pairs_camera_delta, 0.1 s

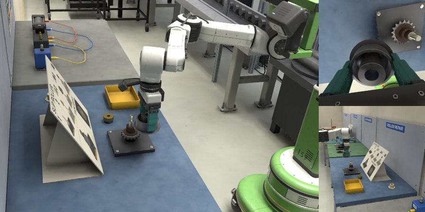R -40 50 1237, -8 86 50, -33 -49 81, 76. Base. Camera 816, 8 -87 -49

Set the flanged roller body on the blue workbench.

position x=+21 y=+41 z=-14 rotation rx=-0.2 ry=+0.0 rz=+0.0 grip=-10 | base forward=+0 left=+0 turn_left=+0.0
